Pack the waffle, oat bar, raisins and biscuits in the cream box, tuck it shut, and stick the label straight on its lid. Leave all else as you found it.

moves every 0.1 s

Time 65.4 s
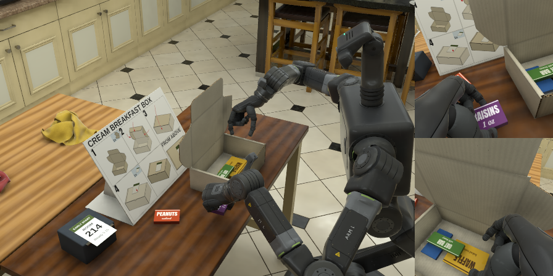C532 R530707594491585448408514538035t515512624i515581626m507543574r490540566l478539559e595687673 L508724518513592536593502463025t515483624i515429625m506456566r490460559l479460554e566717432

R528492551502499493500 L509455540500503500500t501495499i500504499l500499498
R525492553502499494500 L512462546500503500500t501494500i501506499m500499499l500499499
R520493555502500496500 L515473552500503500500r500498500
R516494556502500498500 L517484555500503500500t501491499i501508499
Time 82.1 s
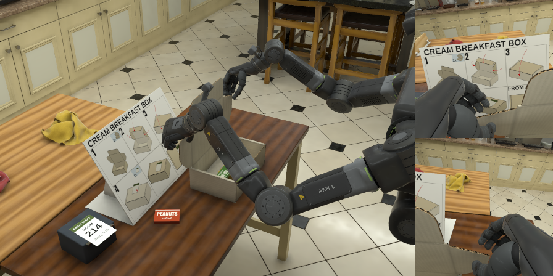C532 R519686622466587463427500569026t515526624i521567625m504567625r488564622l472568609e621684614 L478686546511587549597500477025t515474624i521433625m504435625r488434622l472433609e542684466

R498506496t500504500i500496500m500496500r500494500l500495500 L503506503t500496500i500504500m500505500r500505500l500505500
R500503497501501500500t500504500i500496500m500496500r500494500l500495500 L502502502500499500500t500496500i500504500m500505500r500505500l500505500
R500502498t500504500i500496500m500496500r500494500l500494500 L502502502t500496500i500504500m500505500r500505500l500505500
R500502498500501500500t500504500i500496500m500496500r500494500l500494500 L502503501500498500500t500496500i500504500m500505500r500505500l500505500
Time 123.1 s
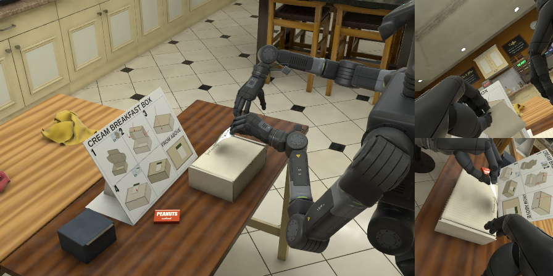C532 R541703616508600504427509432096t515488623i521606624m504606626r487607622l472603603e627666622 L523696578427550546546586479000t515460623i520448624m504449624r487453621l473450609e566718475

hold
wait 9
Lt499493498m501504498
hold
hold
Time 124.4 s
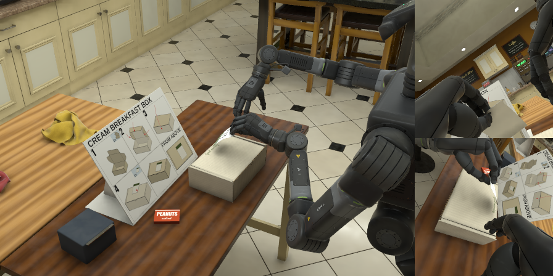C532 R541703616509600504427509432096t515488623i521606624m504606626r487607622l472603603e627666622 L523696578427550546546586479000t515460623i520448624m504449624r487453621l473450609e566718475

hold
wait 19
R499499497 L500502498498502501500
R497500494 L500505497496504503500
R493501490 L500510495493507505500
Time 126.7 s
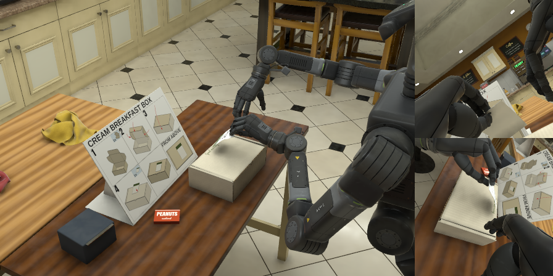C532 R540703615509600504427509432096t515488623i521606624m504606626r487607622l472603603e626666622 L523697578427550547543587474000t515460623i520448624m504449624r487453621l473450609e565718473

R490502486 L501514494491509506500
R486502482500500500500 L504515492493507504500
R484503479 L508515492
R483503478 L511514493
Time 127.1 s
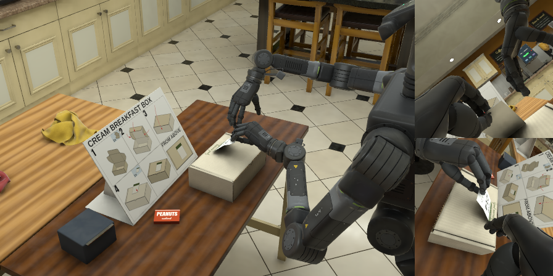C532 R535704608509600504427509432096t515488623i521606624m504606626r487607622l472603603e622668620 L525703576429550548536586464000t515460623i520448624m504449624r487453621l473450609e562719466

R484504478 L511515494t499492497i500504499m500505497
R484505478e486501493 L509514494
R484507477 L508516494
R485509477 L506516495
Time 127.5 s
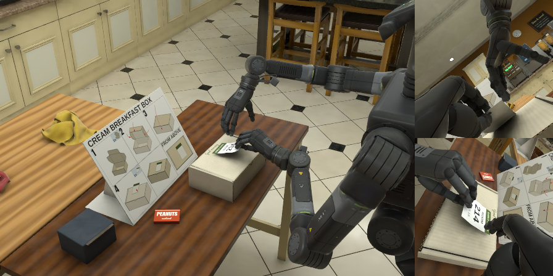C532 R528707600509600504427509432096t515488623i521606624m504606626r487607622l472603603e616668617 L528710574428550548536586465000t515460623i521447625m504450624r487453621l473450609e566721464

R486510478 L505517496e501502495
R488510480499500500500 L503513497
R490510483 L502509497
R494512488 L501504498
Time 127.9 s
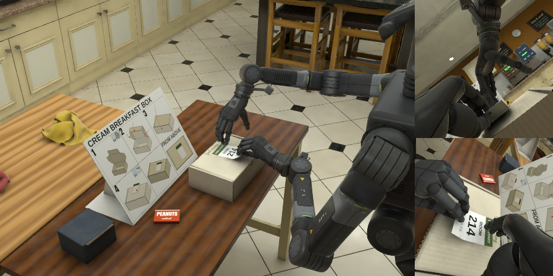C532 R524712593509600503428508432096t515488623i521606624m504606626r487607622l472603603e611671614 L529715573428550548537586464000t515460623i521447625m504450624r487453621l473450609e566721462

R498513495
R500512498
R500510499
R500507499
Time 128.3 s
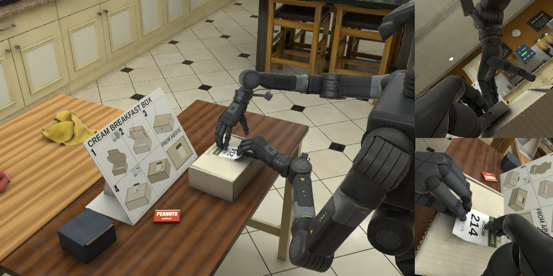C532 R523716592508600502428508432096t515488623i521606624m505605626r487607622l472603603e611673612 L529715573428550548537586464000t515460623i521448625m504450624r487453621l473450609e566721462

R501506499
R501506499m499502500
hold
hold
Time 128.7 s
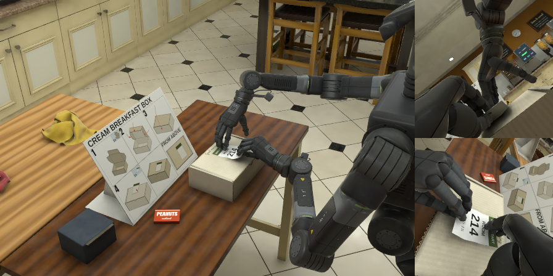C532 R523716592507600502427506432096t515488623i521606624m505605625r487607622l472603603e612674612 L529715573428550548536586464000t515460623i521448625m504450624r487453621l473450609e566721462

Rm499503500
hold
L499500498
Rm498504500
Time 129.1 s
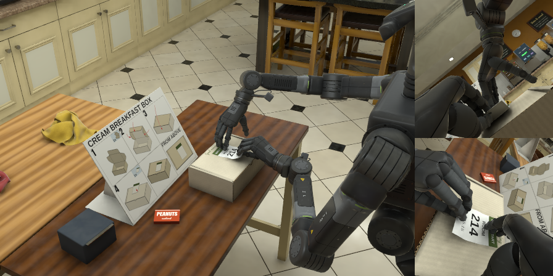C532 R523716592507600502427506432096t515488623i521606624m505605625r487607622l472603603e612674613 L529715573428550549536586464000t515460623i521448625m504450624r487453621l473450609e566721462

hold
Rm498504501
Li500505498m501504499l500501500
hold
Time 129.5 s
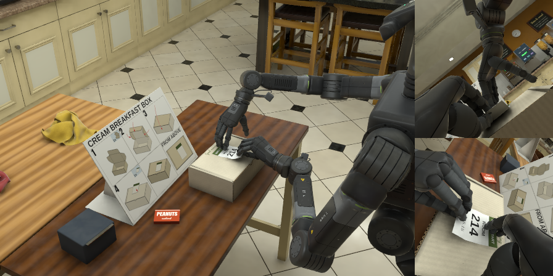C532 R523716592507600502427506431096t515488623i521606624m504605625r487607622l472603603e612674613 L529715573428550549536586464000t515460623i521448625m504450624r487453621l473450609e566721462

hold
Rm498505500
hold
hold
Rm498506500
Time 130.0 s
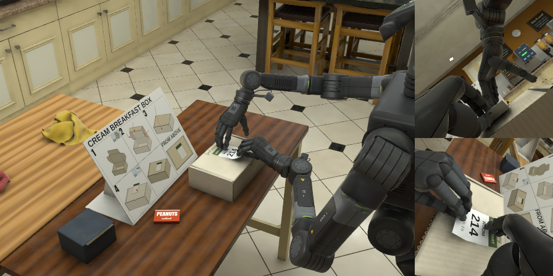C532 R523716592507600502427506431096t515488623i521606624m504605626r487607622l472603603e612674613 L529715573428550548536586465000t515460623i521448625m504450625r487453621l473451609e566721462

hold
hold
Rm499506499
hold
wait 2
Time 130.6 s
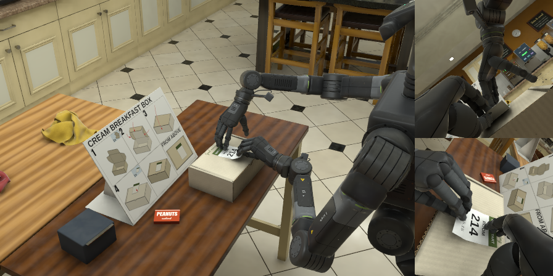C532 R523716592507600502427506431096t515488623i521606624m504608625r487607622l472603603e612674613 L529715573428550548536586465000t515460623i521448625m504450625r487453621l473451609e566721462

hold
Rm499504500
hold
Rm499503500
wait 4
Rm500502501 Lm500505497
hold
hold
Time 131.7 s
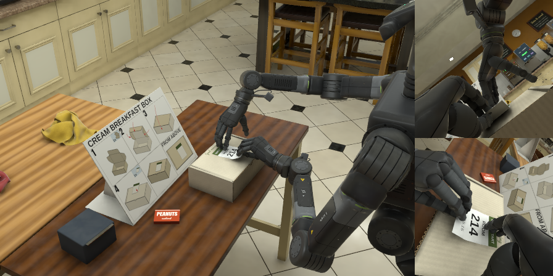C532 R523716592507600502427506432096t515488623i521606624m504607625r487607622l472603603e612674613 L529715573428550548536586464000t515460623i521448625m504450624r487453621l473451609e566721462

hold
hold
hold
Rm499502500
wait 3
Rm500501500
hold
hold
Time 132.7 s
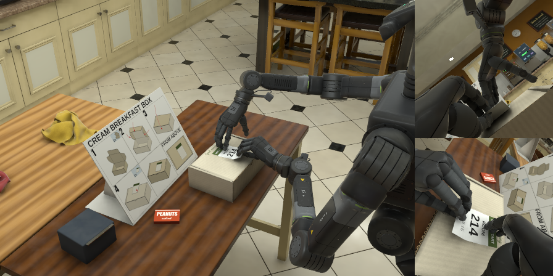C532 R523716592507600502427506432096t515488623i521606624m504607625r487607622l472603603e612674613 L529715573428550548536586464000t515460623i521448625m504450624r487453621l473451609e566721462

R501505499
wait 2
Rm499501501
hold
Rm499500501
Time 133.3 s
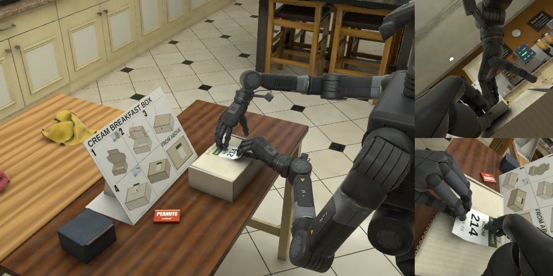C532 R523716592506600502427506432096t515488623i521606624m504607625r487607622l472603603e612674613 L529715573428550548536586464000t515460623i521448625m504450624r487453621l473451609e566721462

hold
Rm500500501
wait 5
R501500499
R501496498
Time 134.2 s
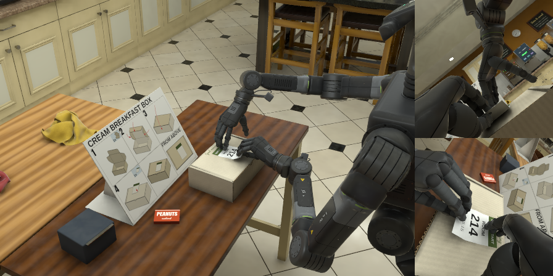C532 R523716592507600502427506432096t515488623i521606624m504607625r487607622l472603603e612674613 L529715573428550548536586464000t515460623i521448625m504450624r487453621l473451609e566721462

R500494498 L499499498
R500493498m500499501
Rm500499500 L500499497500503500500
L501499497500505500500
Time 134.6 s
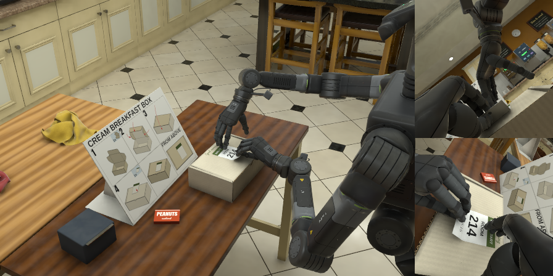C532 R523715592509600502428508432096t515488623i521606624m504607626r487607622l472603603e611673613 L529715573429551549536586464000t515460623i521448625m504450624r487453621l473451609e566721461

R501502499m500500499 L501498497500505501500
R500506499
R500508499
R500506499
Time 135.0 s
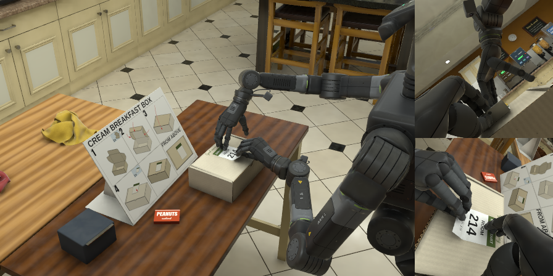C532 R523716592508600502428508432096t515488623i521606624m504606625r487607622l472603603e611673612 L529715572431550552534586462000t515460623i521448625m504451624r487453621l473451609e564721459

R501506499m500501500
R501505499501500499500
hold
hold
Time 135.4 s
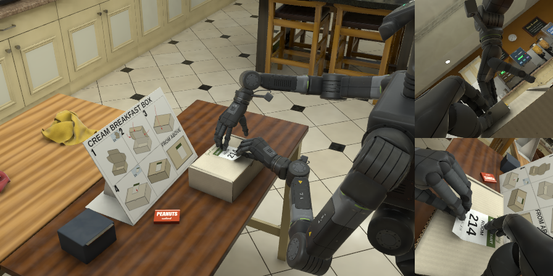C532 R523716592507600502427507431096t515488623i521606624m504605625r487607622l472603603e611674612 L529715572431550552534586462000t514460623i521448625m504451624r487453621l473451609e564721459

Rm499502501 Lt500491497i500505498m500503498
Rm499503501
hold
hold
Rm499504500
hold
hold
Rm499505500
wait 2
R501505499
Rm499505500
hold
R501503499m499506500
R501501499 L500499498
hold
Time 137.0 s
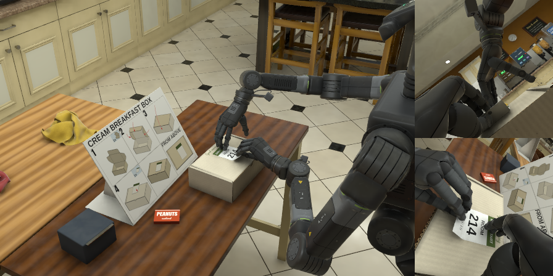C532 R523716592507600502427507431096t515488623i521606624m504608626r487607622l472603603e612674612 L529715572431550552534586462000t515460624i521448625m504450624r487453621l473451609e564721459

Rm499504500 L499498497500501500500
Rm499502500 L499498496
hold
R501503499m499499500
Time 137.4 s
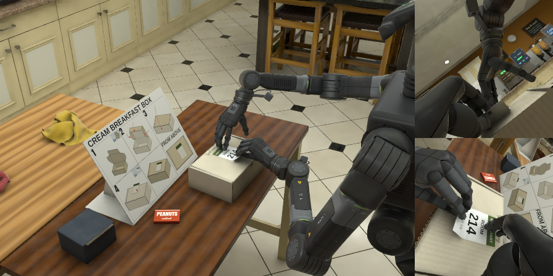C532 R523716592507600502428507431096t515488623i521606624m504611625r487607622l472603603e611674612 L529715572431550553534586462000t515460624i521448625m504450624r487453621l473451609e564721458

R501505499
Rm500497500
R501505499
Rm500496501
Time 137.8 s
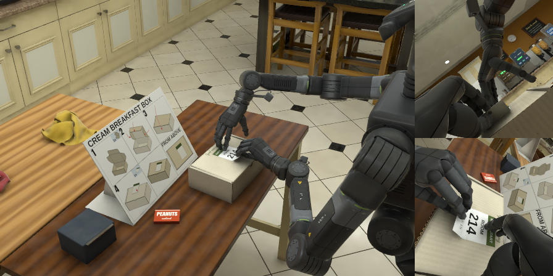C532 R523716592507600502428506431096t515488623i521606624m504610624r487607622l472603603e611674612 L529715572431550553534586462000t515460624i521448625m504450624r487453621l473451609e564721458

Rm500496501
Rm500495502
hold
R502504500m500494502
Rm500494502
Rm500493502 Lt500491497i499506497m501503499
hold
Rm500492502
hold
Rm500491502
hold
Rm500491502
Rm500490502
hold
Lt500493498i500505499
Rm500489502 Lt500497499i500502499m500501499
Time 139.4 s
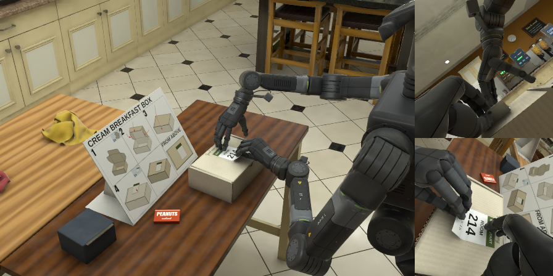C532 R523716592506600502428506431096t515488623i521606624m504608625r487607622l472603603e611674612 L529715571431550553534586462000t515460624i521448625m505450625r487453621l473451609e564721458

Lt500501500i500499500m500499500
Lt500501500r500498500l500498500
Lt500502500i500498500m500498500r500497500l500497500
Lt499503500i500497500m500497500r500496500l500496500
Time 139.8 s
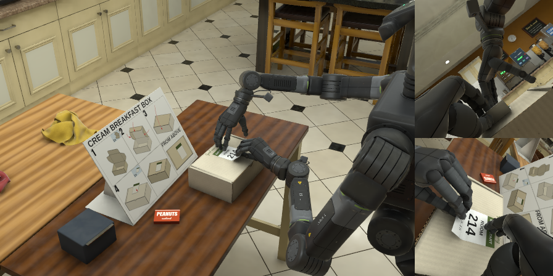C532 R523716592506600502428506431096t515488623i521606624m504606625r487607622l472603603e611674612 L529715571431550553534586462000t516462624i521446625m505449624r487452621l473449609e564721458

Rm500490501 Lt499506500i500494500m500493500r500493500l500494500
Lt499508500m500491500r500489500l500491500
Lt498508501i500495501m500492501r500489501l500493500
Rm500493502 Lt498507501l500493500
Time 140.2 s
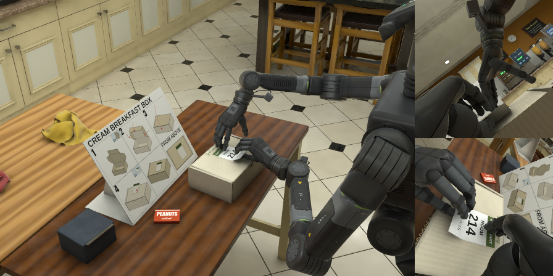C532 R523716592506600502428506431096t515488623i521606624m504604625r487607622l472603603e611674612 L529715571431550553534586462013t517468624i521440625m505440625r487441621l473441609e564721458

Ll500495500
Rm500494502 L500498498t497504500i500499500r500499500
L502497497
Rm500495501 L506496495
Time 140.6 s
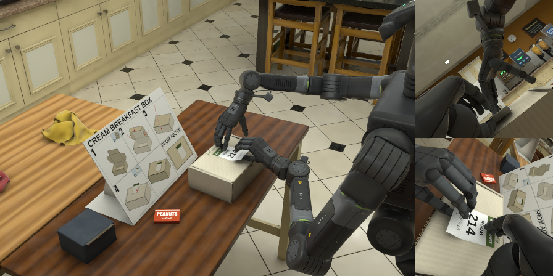C532 R523716592506600502428506431096t515488623i521606624m504604626r487607622l472603603e611674612 L529714571431550553534586462019t516473624i521439625m505439625r487438622l473436609e564721457

L510495492t497500500
Rm499497501 L515494490t497499500
Rm498500501 L517495489t498497500
Rm497501501 L515496491t499496499
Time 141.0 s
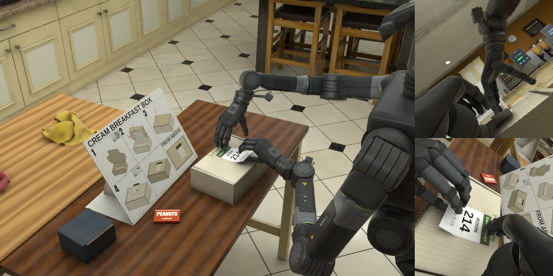C532 R523716592507600502428506431096t515488623i521606624m506601626r487607622l472603603e611674612 L533713568431550553534586462021t513474625i521438625m505439625r487438622l473436609e566722455

Rm497503501 Lt500495499
Rm497503501 Lt501496499
Rm497504501
Rm497504500 Lt501498500
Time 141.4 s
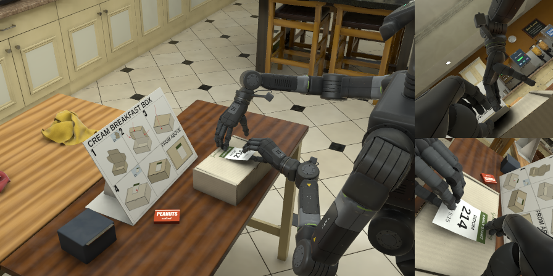C532 R523716592507600502428506431096t515488623i521606624m505602626r487607622l472603603e611674612 L535713567431550553533586462016t514469624i521438625m505439625r487438622l473436609e567722454

Rm497505500
Rm497506500
Rm497506500 L498500500t501500500
Rm497507499
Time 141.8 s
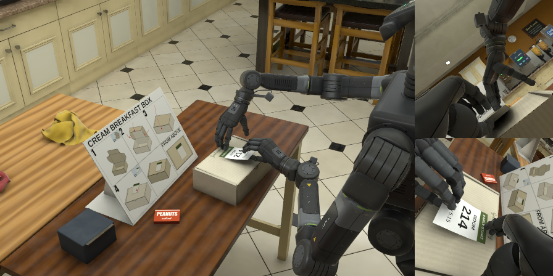C532 R523716592507600502428506431096t515488623i521606624m504603626r487607622l472603603e612674612 L535713567431550553534586462015t514468624i521438625m505439625r487438622l473436609e567722454

Rm498507499 Lt501501500
Rm498507499 L499500500
Lt501501500
Rm499507499
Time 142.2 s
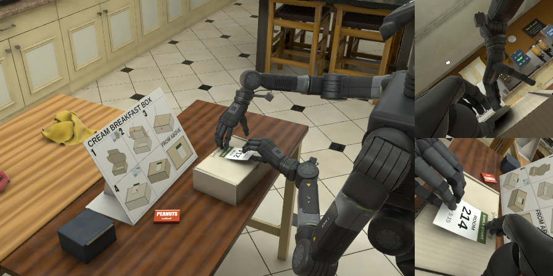C532 R523716592507600502428506431096t515488623i521606624m503605625r487607622l472603603e612674612 L535713567431550553534586462015t515469624i521438625m505439625r487438622l473436609e567722454

Lt500501500
Rm499506500
hold
hold
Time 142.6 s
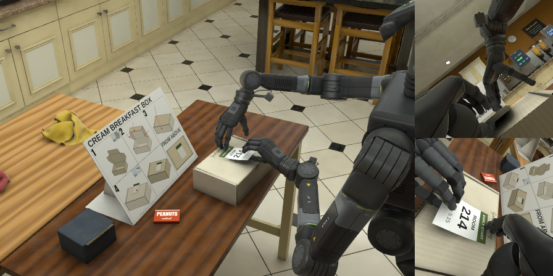C532 R523716592507600502428506431096t515488623i521606624m503607625r487607622l472603603e612674612 L535713567431550553534586462016t515470624i521438625m505439625r487438622l473436609e567722454

R503505496 L504497495t500502500i500498500m499497500r500498500l500498500
R506505494m500505500 L509494489500500499500t500509500i500492500m499492500r500492500l500492500
R511505490501501498500m501504500e508500504 L513488477500499498500t500516500i500487500m500487500r500490500l500488500e504501483
R514505486501501497500m502503500 L512482465500498496500t500523499i500483500m500485500r500484500l500485500e504500475
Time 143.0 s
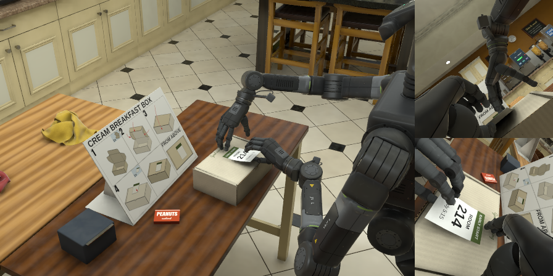C532 R525716591506600502427506432096t515488623i521606624m501611625r487607622l472603603e614674613 L538711564432551552535586462031t515478624i521431625m504431625r487431622l473429609e568722451

R517504484501502497500m503500500 L504479453499496494500t500527498i500482500m500484500r500487501l500482500e503499468
R517504484m503497501 L496478447498495492500t500526497i500485500m500484500r500483500l500487500e502497465
R518504485501501498500m504495501 L491478445498494491500t500519497e499495465
R518504486m504493502 L490478447498494491500t501510498l500497499e498493467
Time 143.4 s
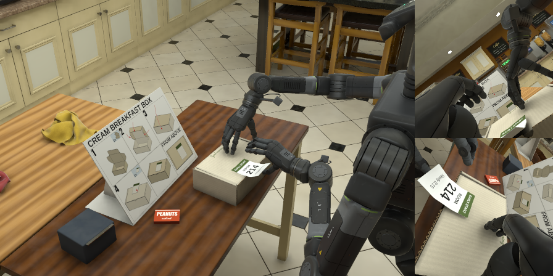C532 R531717586507600503425507434096t515488623i521606624m502613624r487607622l472603603e619675616 L538703544434558548545581463081t515508622i521412625m504412625r487413622l473411609e569721438

R518504487500500498500m504492502 L491483457498495493500t501502500e498493473
R519504487m504491502 L494487468499496495500t500499501e498494481
R519504487m503491502 L497493483t499495501
R519504488 Lt499492501
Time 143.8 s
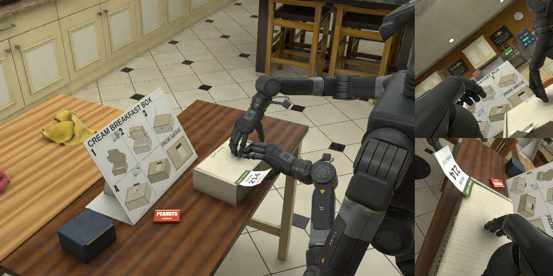C532 R537717581506600502425506434096t515488623i521606624m504608625r487607622l472603603e624676618 L536698531437564544553577464083t516509622i521411625m504410625r487410622l472409608e568719429

R519504488m502493502 Lt499491501
R518504489 Lt499491501
R516504490 L500500500t500493501
R512504492 Lt500495501
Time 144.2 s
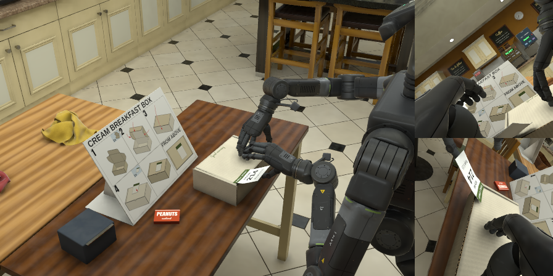C532 R543717577506600502425506434096t515488623i521606624m504606626r487607622l472603603e629677619 L536698531437564543553577464072t515498623i521411625m504410625r487410622l472409608e568719429

R508504495 Lt500497501
hold
hold
R502504499m501497500
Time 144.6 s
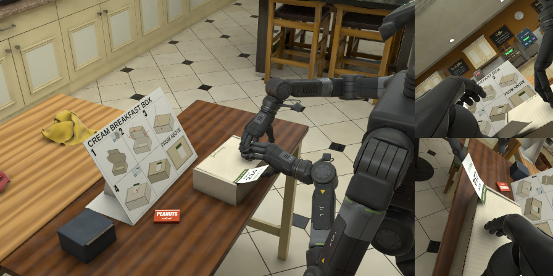C532 R545717576506600502425506434096t515488623i521606624m505605626r487607622l472603603e630677619 L536698531436564543553577464070t515495624i521411625m504410625r487410622l472409608e568719429

hold
Rm501498500
hold
Rm501499501 Lt500501500
hold
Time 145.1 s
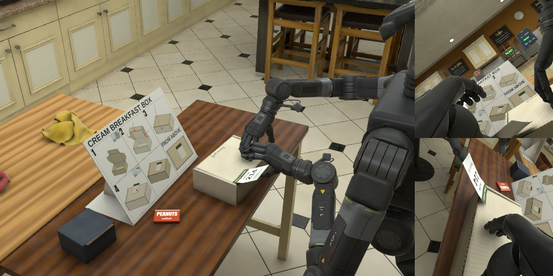C532 R545717576507600502425506434096t515488623i521606624m505605625r487607622l472603603e629677619 L536698531436564543553577464070t515495624i521411625m504410625r487410622l472409608e568719429

hold
Lt500501500
Rm501499501 Lt500501500
Rm501500501
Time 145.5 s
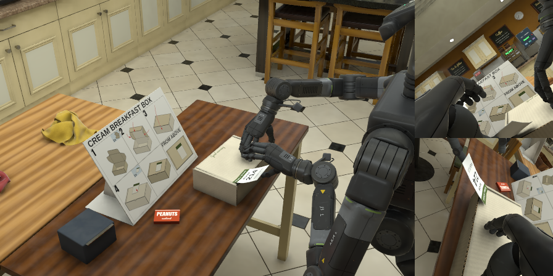C532 R545717576507600502425506434096t515488623i521606624m504605625r487607622l472603603e629677619 L536698531436564543553577464070t515496624i521411625m504410625r487410622l472409608e568719429

Lt500501500
Rm500500501 Lt500501500
hold
Rm500501501 Lt500501500
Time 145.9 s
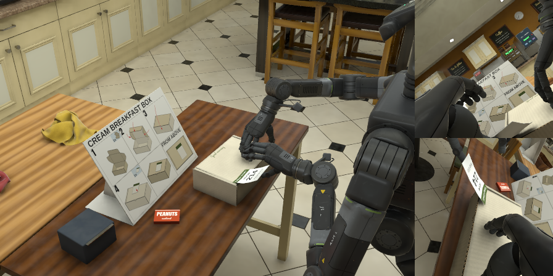C532 R545717576507600502425506434096t515488623i521606624m504605625r487607622l472603603e630677619 L536698531436564543553577464071t515497624i521411625m504410625r487410622l472409608e568719429

hold
hold
hold
hold
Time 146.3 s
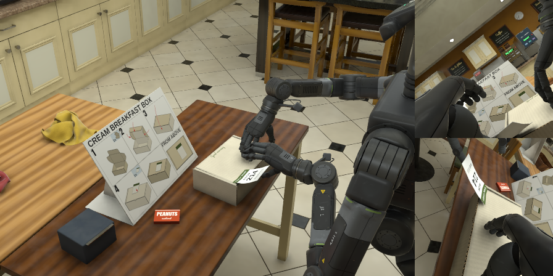C532 R545717576507600502425506434096t515488623i521606624m504605626r487607622l472603603e630677619 L536698531436564543553577464072t515498624i521411625m504410625r487410622l472409608e568719429

Rm501502501
hold
Rm501502500
hold
Rm501503500
hold
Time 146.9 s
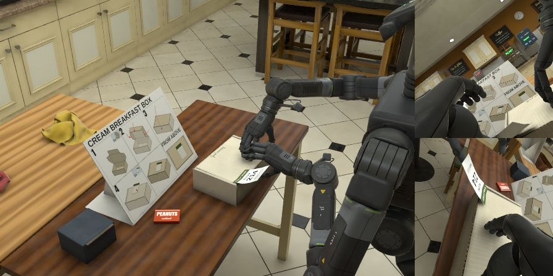C532 R545717576507600502425506434096t515488623i521606624m504606626r487607622l472603603e630677619 L536698531436564543553577464072t515498624i521411625m504410625r487410622l472409608e568719429

Rm501503500 Lt500500499
hold
Lt501499500
hold
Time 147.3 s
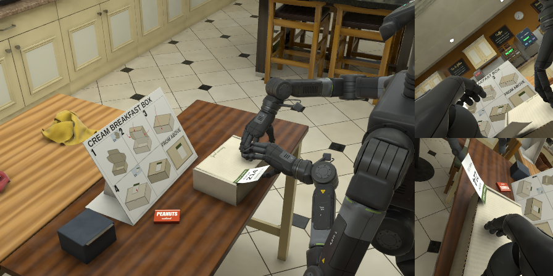C532 R545717576507600502425506434096t515488623i521606624m504606626r487607622l472603603e630677619 L536698531436564543553577464072t515497624i521411625m504410625r487410622l472409608e568719429

hold
hold
hold
Rm500503499 Lt499500500
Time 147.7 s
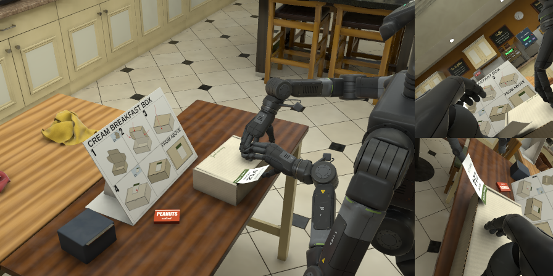C532 R545717576507600502425506434096t515488623i521606624m504606626r487607622l472603603e630677619 L536698531436564543553577464071t516497624i521411625m504410625r487410622l472409608e568719429

hold
hold
R500503499501500498500
Rm501503500
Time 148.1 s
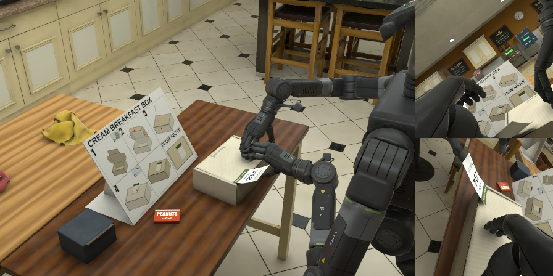C532 R545717576507600502425507434096t515488623i521606624m504606625r487607622l472603603e630677619 L536698531436564543553577464071t515497624i521411625m504410625r487410622l472409608e568719429

hold
hold
Rm500503501
hold
hold
